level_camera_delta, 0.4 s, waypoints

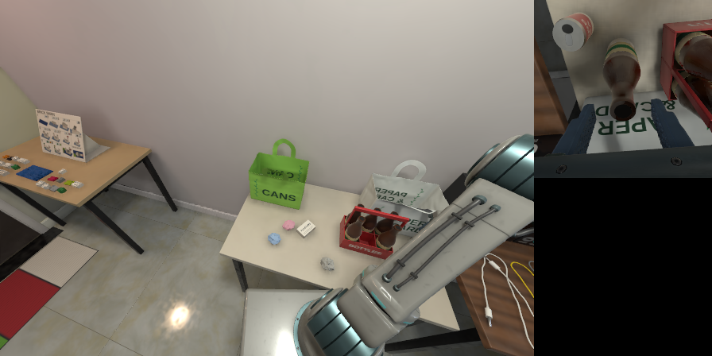R 619 614 345, 6 98 19, -95 0 30, 59. Base. Head 1 44. Camera 1528, 0 69 72, 100 0 0

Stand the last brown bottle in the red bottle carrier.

R500528503500500500454 B500500500
